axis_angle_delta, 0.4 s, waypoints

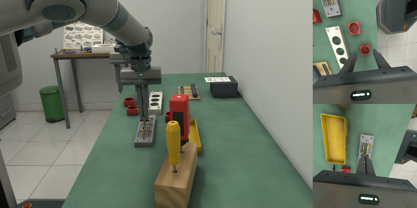R 598 -19 76, 1 0 -100, -100 1 -1, 4. L 498 269 79, 0 -1 -100, -100 0 0, 63. Base. Camera 697 -825 443, -6 93 -37, 100 5 -4

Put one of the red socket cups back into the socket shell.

right position: 0.0 0.0 -2.8; gripper: 0.0
left rotation: 0.96 0.25 0.07 0.1
base: 0.0 0.0 0.0
